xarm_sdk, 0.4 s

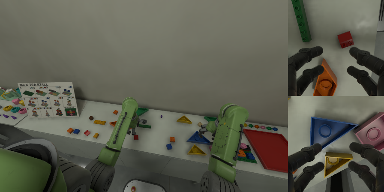R 438 -328 114, 0 1 -100, -53 -85 0, 44, tips 18 -30 146, 18 30 146, -18 29 146, -18 -29 146. L 424 145 85, 0 -1 -100, -100 7 0, 42, tips 19 29 146, 18 -29 146, -18 -29 147, -18 28 146. Base. Camera 113 14 723, 71 13 -70, 18 -98 0
right.set_servo_cartesian([438.4, -328.0, 113.7, -179.8, 0.3, -31.8])
right.set_gripper_position(296)
right.move_thumb(18.1, -29.9, 146.0)
right.move_index(18.4, 30.0, 146.5)
right.move_middle(-18.4, 29.1, 146.4)
right.move_ring(-18.4, -29.2, 146.2)
left.set_servo_cartesian([423.8, 144.7, 84.6, -179.9, -0.3, -94.2])
left.set_gripper_position(284)
left.move_thumb(18.6, 28.9, 146.3)
left.move_index(18.4, -29.2, 146.4)
left.move_middle(-18.4, -28.9, 146.6)
left.move_ring(-18.4, 28.1, 146.1)
base.move(0.0, 0.0, 0.0)

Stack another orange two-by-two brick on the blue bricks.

right.set_servo_cartesian([438.7, -327.3, 113.7, -179.9, 0.3, -31.8])
right.set_gripper_position(294)
right.move_thumb(18.1, -29.7, 146.0)
right.move_index(18.4, 29.8, 146.5)
right.move_middle(-18.4, 28.6, 146.4)
right.move_ring(-18.4, -29.5, 146.3)
left.set_servo_cartesian([455.2, 257.2, 79.8, -179.7, 0.3, -97.1])
left.set_gripper_position(286)
left.move_thumb(18.7, 28.9, 146.2)
left.move_index(18.4, -29.0, 146.4)
left.move_middle(-18.4, -29.2, 146.6)
left.move_ring(-18.4, 28.4, 146.2)
base.move(0.0, -0.2, 0.0)
